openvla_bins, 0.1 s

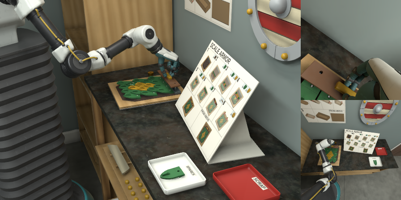R 80 -114 1756, 4 90 44, 96 -16 24, 11, tips 15 32 124, 23 58 125, 6 58 125, -10 41 57, -22 41 52. Base. Camera 748, -4 -90 -44

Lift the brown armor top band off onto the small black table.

128 125 127 128 128 128 0 128 128 128 128 128 128 128 128 128 128 128 128 128 128 128 128 128 128
